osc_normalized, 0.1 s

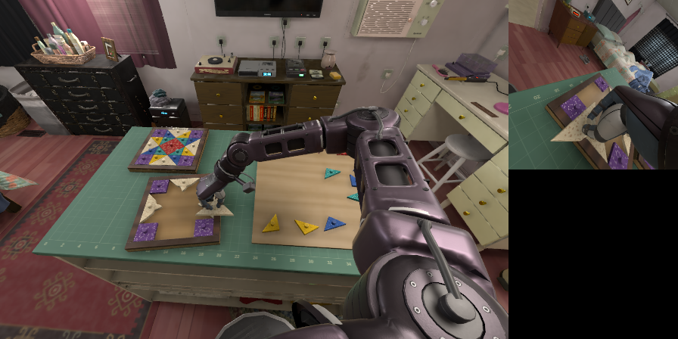R 435 -75 938, -1 -1 -100, 19 98 -1, 3, tips 13 27 104, 13 48 106, 5 37 60, -8 34 53, -18 33 48. Base. Head -28 48. Camera 115 -34 1422, 59 -32 -74, -47 -88 0

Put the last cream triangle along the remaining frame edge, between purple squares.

[0.016, 0.142, -0.004, 0.002, 0.006, 0.013, 1.00, 0.000, 0.000, 0.000, 0.000, 0.000, 0.000, 0.000, 0.000, 0.000, 0.000, 0.000, 0.000, 0.000, 0.000, 0.000, 0.000, 0.000, 0.000, 0.000, 0.000]
